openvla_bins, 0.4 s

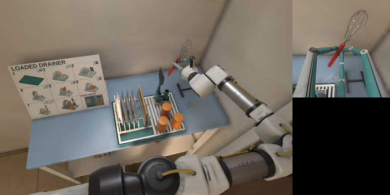R 177 -196 963, -19 -52 83, 88 28 38, 8, tips 0 -17 199, 3 6 197, -5 6 197. Base. Camera 899, 5 -54 -84

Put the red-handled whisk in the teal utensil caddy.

115 145 101 160 124 86 0 128 128 128 128 128 128 128 128 128 128 128 128
